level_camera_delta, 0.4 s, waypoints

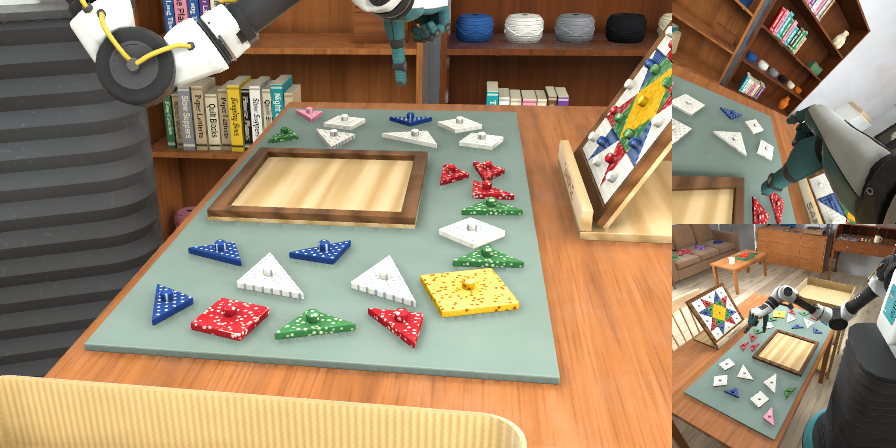R 117 229 1189, 22 91 36, 47 -42 78, 72, tips 15 -12 123, 16 105 124, 6 44 74, -10 40 66, -22 39 60. Base. Camera 414, -1 39 92, 100 3 0

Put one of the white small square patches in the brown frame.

R500500501500500500499t500500500i500500500m500500501r500500500l501500500 B524584545
